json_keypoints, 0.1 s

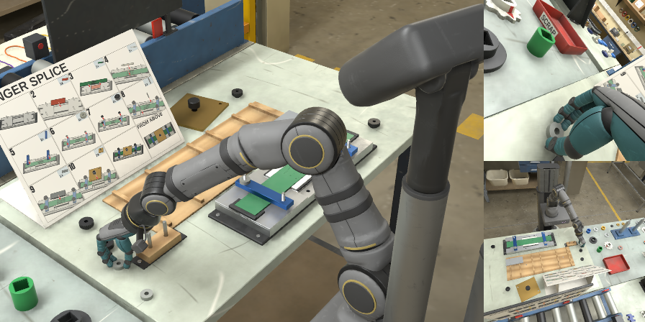R 535 165 7, 0 0 -100, 95 33 0, 19, tips 13 20 105, 20 52 106, 6 52 106. Base. Camera -304 761 953, 53 -62 -58, -77 -64 -2
{"arm": {"points": [534.6, 165.1, 126.7, 516.7, 158.9, 6.6, 553.6, 171.6, 6.8], "thumb": [12.7, 20.2, 104.8], "index": [20.1, 52.1, 105.5], "middle": [5.5, 51.5, 105.9]}, "base": [0.0, 0.0, 0.000]}

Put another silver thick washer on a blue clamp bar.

{"arm": {"points": [534.8, 164.8, 129.8, 524.7, 161.1, 9.8, 545.1, 168.2, 9.8], "thumb": [13.7, 32.5, 101.8], "index": [19.2, 44.3, 103.7], "middle": [5.5, 49.9, 103.9]}, "base": [0.0, 0.2, 0.000]}
